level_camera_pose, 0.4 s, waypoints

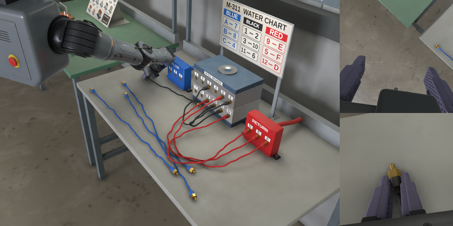R -144 971 1676, -42 70 58, 81 0 59, 18. L -655 455 1771, 0 100 0, 90 0 -44, 94. Base. Camera 1771, -1 59 80, 100 1 0
R464743669458570558581500559018 L336614693500600500590500456094 B500500500

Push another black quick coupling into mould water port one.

R460737667458570557581501559000
